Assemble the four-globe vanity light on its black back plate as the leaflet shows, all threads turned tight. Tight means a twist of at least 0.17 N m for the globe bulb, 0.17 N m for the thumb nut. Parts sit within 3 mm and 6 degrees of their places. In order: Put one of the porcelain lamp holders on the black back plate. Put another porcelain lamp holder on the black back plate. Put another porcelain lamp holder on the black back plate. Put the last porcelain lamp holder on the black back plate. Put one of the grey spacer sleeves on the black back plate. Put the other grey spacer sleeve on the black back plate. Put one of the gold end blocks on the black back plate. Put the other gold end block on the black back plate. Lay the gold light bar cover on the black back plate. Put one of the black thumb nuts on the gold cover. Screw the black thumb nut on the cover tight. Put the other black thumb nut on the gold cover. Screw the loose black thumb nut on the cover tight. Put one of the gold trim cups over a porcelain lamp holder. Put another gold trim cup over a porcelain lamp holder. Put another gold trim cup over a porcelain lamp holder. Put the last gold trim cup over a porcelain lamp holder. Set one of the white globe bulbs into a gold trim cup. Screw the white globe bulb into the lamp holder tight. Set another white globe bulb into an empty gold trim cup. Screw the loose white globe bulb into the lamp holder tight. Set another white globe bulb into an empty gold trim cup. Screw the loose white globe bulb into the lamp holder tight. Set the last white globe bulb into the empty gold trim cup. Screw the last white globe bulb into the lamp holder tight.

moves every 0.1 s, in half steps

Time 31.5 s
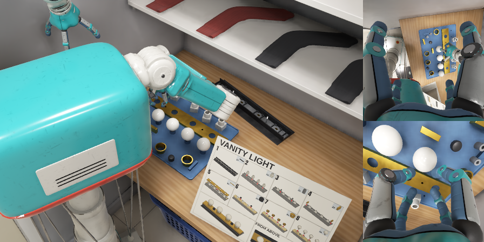C547 R481759516500600500444500583038t500474623i525500623m500525623r475500623e538717471 L422663484499593536503464593126t500573623i573500623m500427623r427500623e367590424

R500496500e501530513 Le493532492
Re502532515 Le493534492
Re500532516 Le496536493
Re500532516 Le496534493
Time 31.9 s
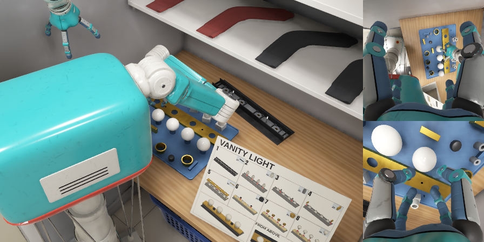C547 R481758516500600500444500583038t500474623i525500623m500525623r475500623e538724474 L423663484499593536503464593126t500573623i573500623m500427623r427500623e366597422

R498498501e499530514 Le497532495
Re499526514 L500498500e499526494
Re500520512 Le500522496
Re499516507 L499500498e499518498
